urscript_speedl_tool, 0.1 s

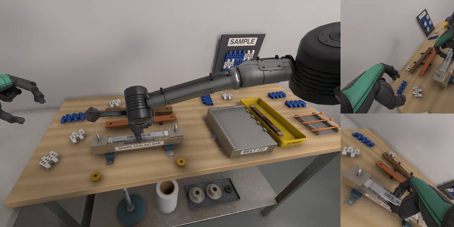R -94 386 362, 1 100 0, -19 0 98, 19, tips 15 27 124, 23 61 125, 7 61 126, -10 40 61, -21 38 55. L -360 253 322, 11 94 33, -30 35 -89, 50, tips 15 -14 124, 24 -79 125, 6 -80 126, -10 -40 66, -21 -39 59. Base. Head -12 31. Camera 1301, 2 63 78, 100 -3 0

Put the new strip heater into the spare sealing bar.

speedl(in_tool([0.000, 0.001, -0.009, 0.00, 0.00, 0.00]), a=5) # right
rq_move(193) # right
set_thumb([0.001, -0.027, 0.003]) # right
set_index([0.000, 0.016, 0.001]) # right
set_middle([-0.001, 0.016, 0.001]) # right
set_ring([0.000, 0.000, 0.000]) # right
set_little([0.000, 0.000, 0.000]) # right
speedl(in_tool([0.000, 0.000, 0.000, 0.00, 0.00, 0.00]), a=5) # left
rq_move(122) # left
set_thumb([0.000, 0.000, 0.000]) # left
set_index([0.000, 0.000, 0.000]) # left
set_middle([0.000, 0.000, 0.000]) # left
set_ring([0.000, 0.000, 0.000]) # left
set_little([0.000, 0.000, 0.000]) # left
set_base([0.000, 0.000, 0.00])
set_head([0.00, 0.00])
